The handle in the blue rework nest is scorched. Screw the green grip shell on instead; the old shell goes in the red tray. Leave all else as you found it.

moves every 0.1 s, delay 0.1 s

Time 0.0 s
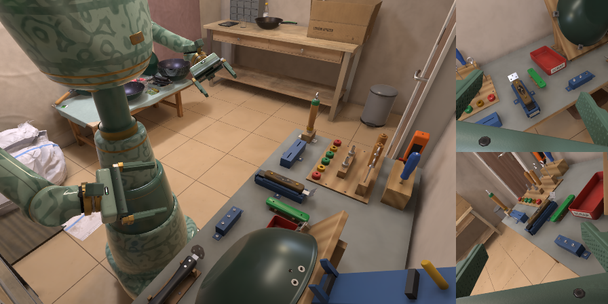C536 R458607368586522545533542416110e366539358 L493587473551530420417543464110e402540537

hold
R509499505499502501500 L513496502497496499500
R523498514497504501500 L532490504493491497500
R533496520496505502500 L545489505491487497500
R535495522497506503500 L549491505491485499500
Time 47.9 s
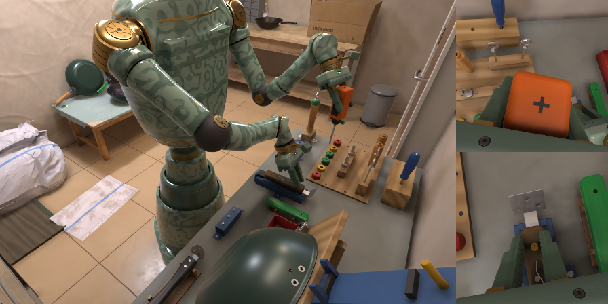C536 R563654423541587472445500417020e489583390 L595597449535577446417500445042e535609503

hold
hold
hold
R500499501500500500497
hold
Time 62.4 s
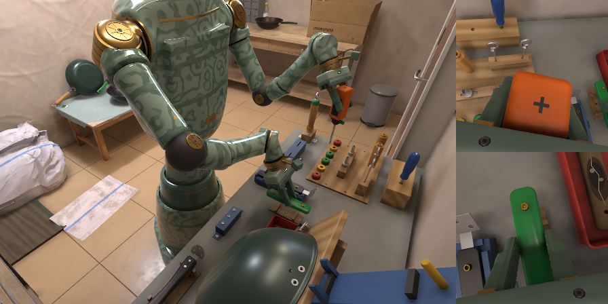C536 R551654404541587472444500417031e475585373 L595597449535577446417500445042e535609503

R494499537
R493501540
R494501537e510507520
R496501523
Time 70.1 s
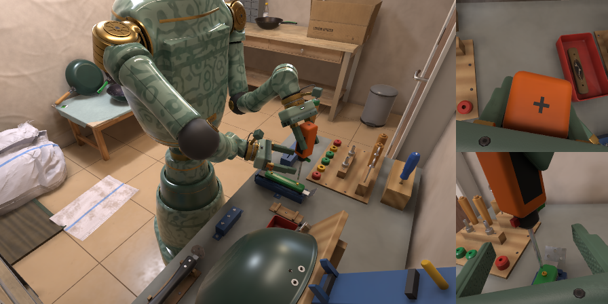C536 R555630425598517491490502400090e482578375 L561613417536576446417500445042e512615495

R503497496500481497500e488487481
R505497498500481497500e490489484
R508495500500481497500e492490487
R512493504500481498500e495492491
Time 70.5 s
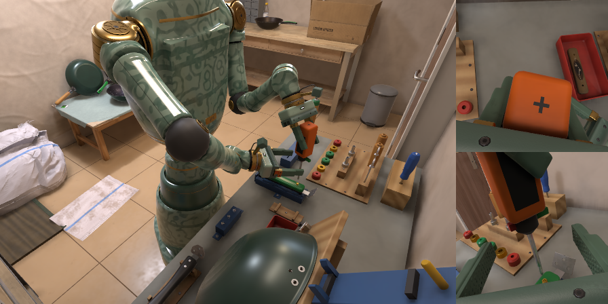C536 R557629423598512518518501402090e477572367 L561613417536576446417500445042e511615495

R516491507501482498500e498494495
R514491511501485498500e501497499
R508493512501489499500e500501501
R501496513500494499500e497505501
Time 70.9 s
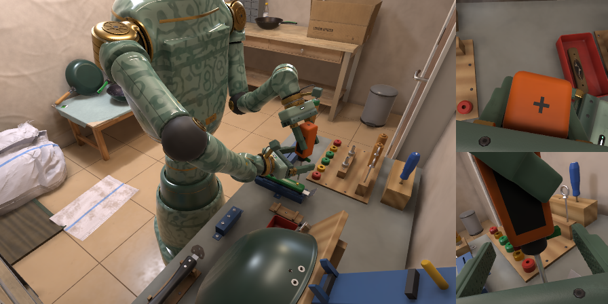C536 R562626427591510541541500409090e476570364 L561613417536576446417500445042e512615495

R495498513e496507501
R495499509500499500500
hold
hold
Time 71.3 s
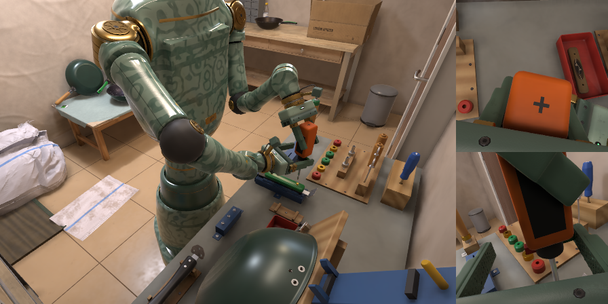C536 R561625431589509544545500410091e475572365 L561613417536577447417500445042e512614495

hold
R492501491500500501500
R485504483499501503482e484498486
R480511481496501508500e478499484
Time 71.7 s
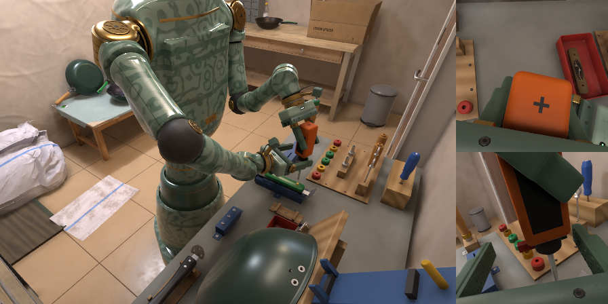C536 R559626428589510544545500410090e474571364 L561613417536576446417500445042e511615495

R479518486494501512461e482497487
R485522494495501512500
R493525503496501510480
R498526508495501509500e509507509
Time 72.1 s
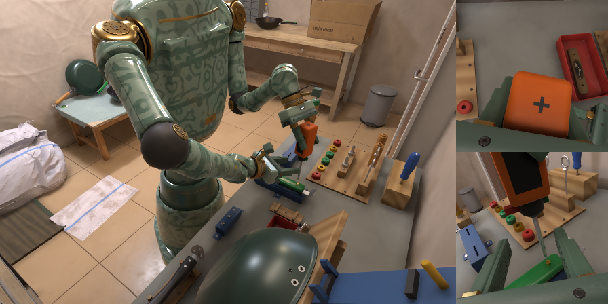C536 R553634424587527541543500410037e468570359 L561613417536576446417500445042e511615495

R500525510495501509479e509509510
R500525510496501509500
R500525510496501509497
R500522508497500507500e509507511
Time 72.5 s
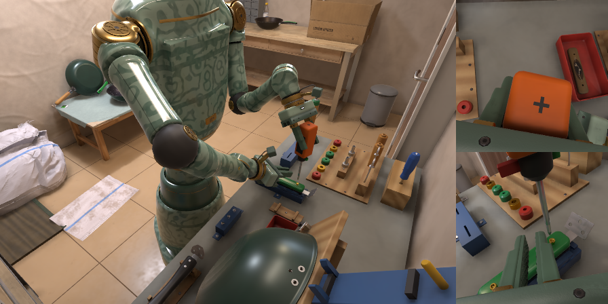C536 R553645428583540538542500409005e472574363 L561613417536576446417500445042e512615495

R500518505498500505500e501511508
R499515502
R499512500499500501500
R499507500499500501500
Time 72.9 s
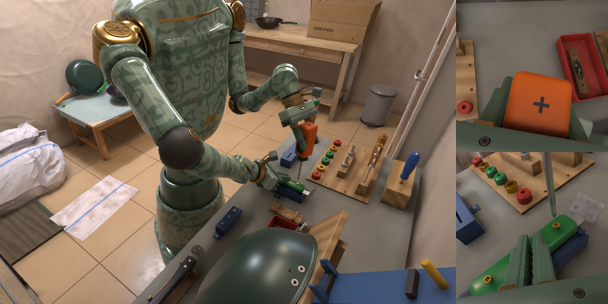C536 R553653430581546537542500409005e473578367 L561613417536576446417500445042e512615495

hold
hold
hold
L501503500e503501503
L503507500e504501505
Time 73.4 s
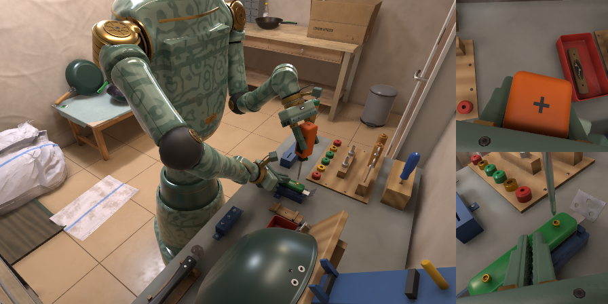C536 R553653430581547537542500409005e473578367 L561613417536576446417500445042e511615495

L503508500e501501504
L501507500e498501503
L499506500
L499505500
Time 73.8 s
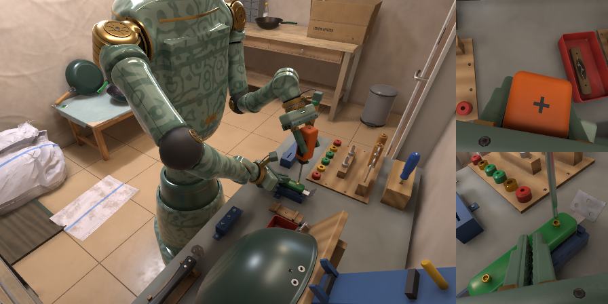C536 R553653430581546537542500409005e473578367 L562616417536576446417500445042e512615497

L500507500
L501510500
hold
hold
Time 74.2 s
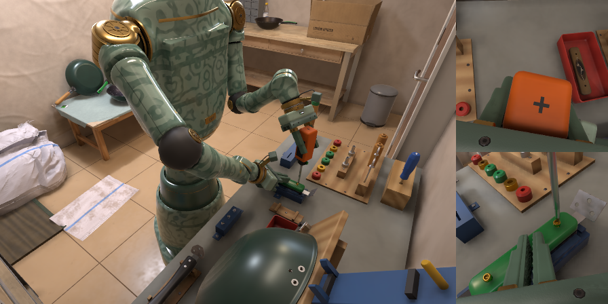C536 R553653430581547537541500409005e473578367 L562617417536576445417500445042e511615497

hold
hold
hold
hold
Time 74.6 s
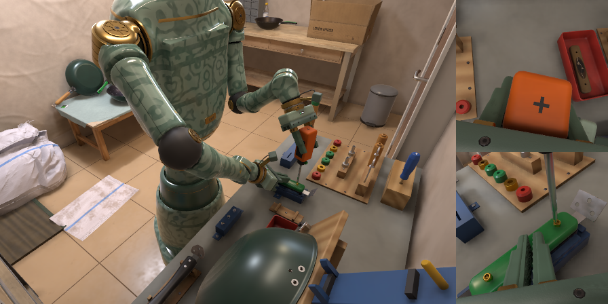C536 R553653430581547537541500409005e473579367 L561617417536577446417500445042e511615497

hold
hold
hold
hold
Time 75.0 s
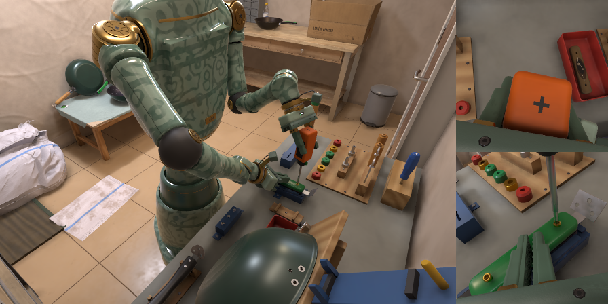C536 R553653430581546537542500409005e473579367 L562617417536576446417499445042e511615497

hold
hold
hold
hold
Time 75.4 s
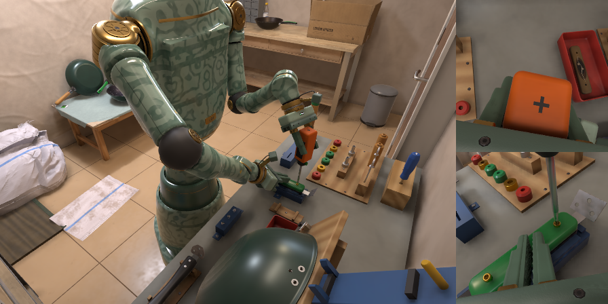C536 R553653430581547537542500409005e473578367 L562618417535576446417499445042e511615497

hold
L501506500
hold
L501506500
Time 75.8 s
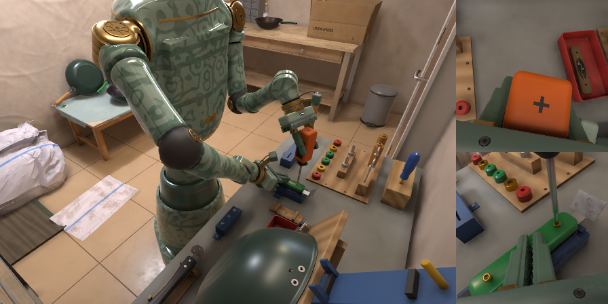C536 R553653430581547537542500409005e473578367 L562618417535576446417499445042e511615497

hold
L501507500
hold
hold
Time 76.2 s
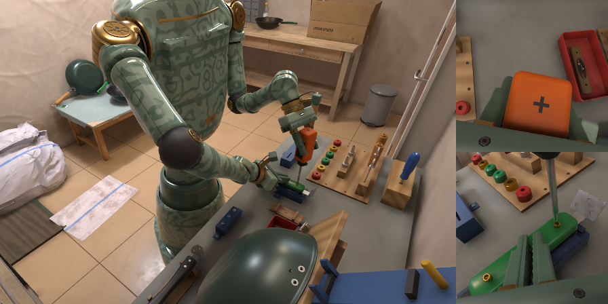C536 R553653430581547537542500409005e473578367 L562618417536576446417500445042e510616498

hold
hold
hold
hold
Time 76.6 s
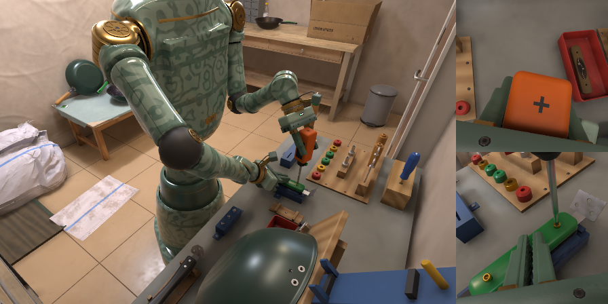C536 R553653430581547537542500409005e473578367 L562618417536576446417500445042e510616498

hold
hold
L501506500
hold
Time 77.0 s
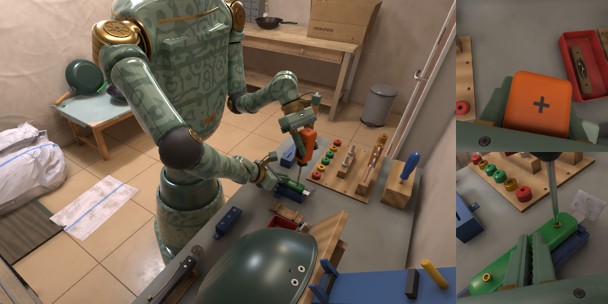C536 R553653430581547537542500409005e473578367 L562618417536576446417499444042e510616498

hold
hold
hold
L501505500
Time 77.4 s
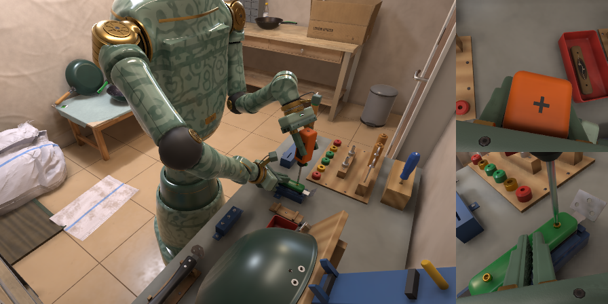C536 R553653430581547537541500409005e473578367 L562618417536576446417499444042e510616498

hold
L500503499501502499500
L500497499501498499500e506499500
L500489500e511498499
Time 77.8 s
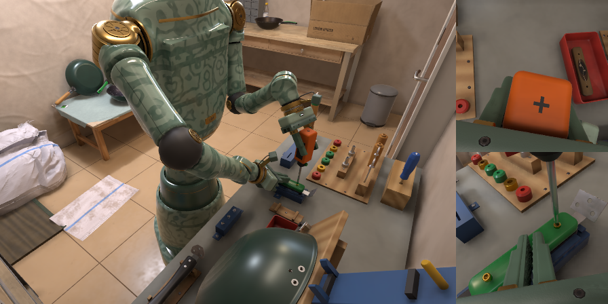C536 R553653430581547537542500409005e473578367 L562618417537576447418499442042e509616497

L498479502500500500500e515497498
L493476506500502500500
L487478510500504500500
L480483514500504500500
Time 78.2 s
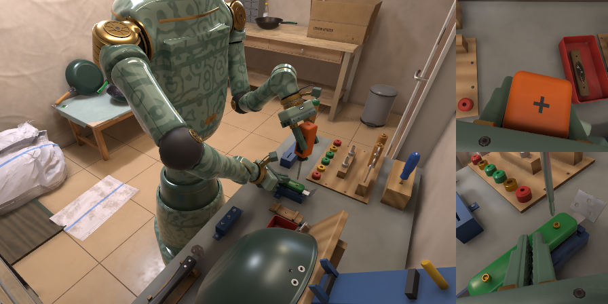C536 R553653430581547537542500409005e473578367 L561612418538576448419500442042e515615497

L472491519
L467498522
L467502522
L473507518
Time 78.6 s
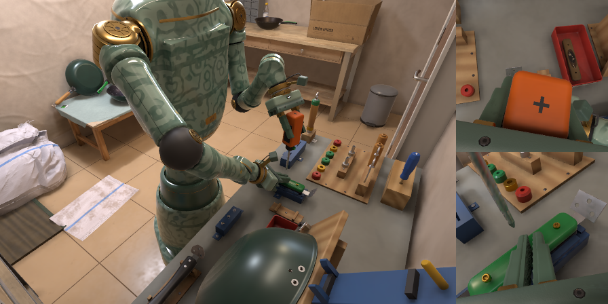C536 R553653430581547537542500409005e473578367 L550608426536576446417500445042e514616503

L483515511
L491517506
hold
L499502501
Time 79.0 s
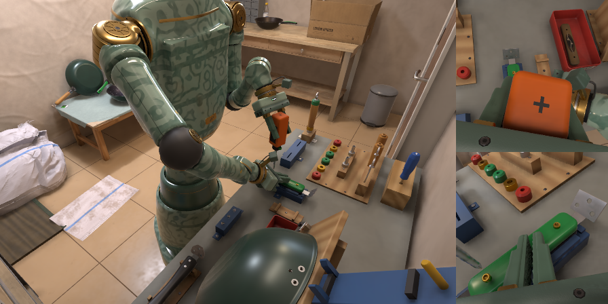C536 R553653430581547537542500409005e473578367 L542613431536576446417500445042e505619511

hold
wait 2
L499502501
L499505501
L499507501
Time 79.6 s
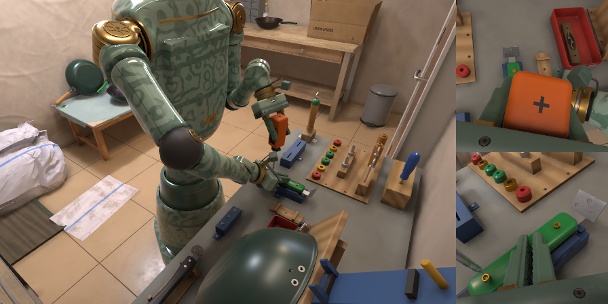C536 R553653430581547537542500409005e473578367 L541614431535577446417500445042e504619512

L499507501
L500506500
L500506500
L500506500
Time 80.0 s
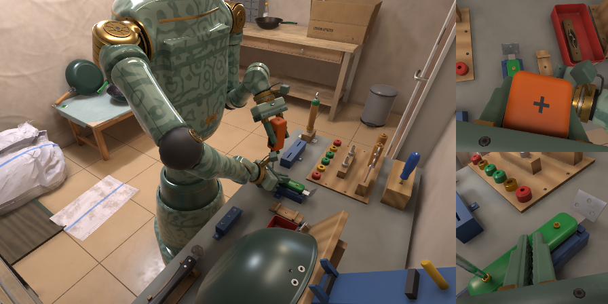C536 R553653430581547537542500409005e473578367 L541617431535577446417500445042e502619514

L500508500
L501509499
hold
hold
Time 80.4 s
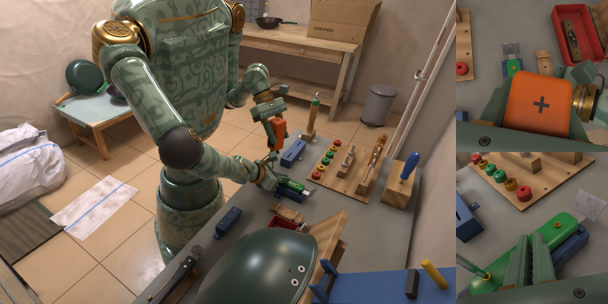C536 R553653430581547537541500409005e473578367 L541617432536576446417500445042e502619514

hold
hold
L501508499
hold
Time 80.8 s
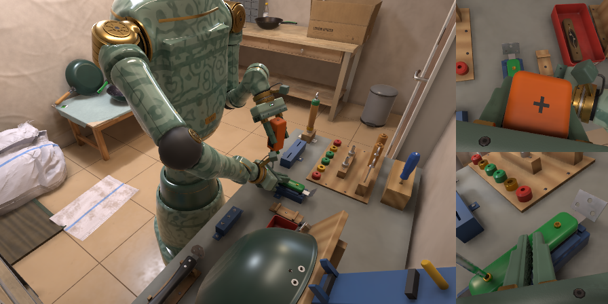C536 R553653430581547537541500409005e473579367 L541617432536576446417500445042e502619514

hold
hold
hold
L501508499
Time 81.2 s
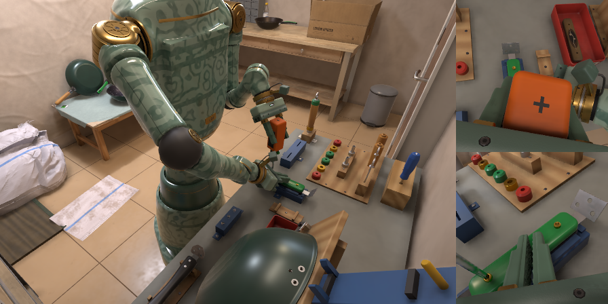C536 R553653430581547537541500409005e473578367 L541617432536576446417500445042e502619514

hold
hold
hold
hold
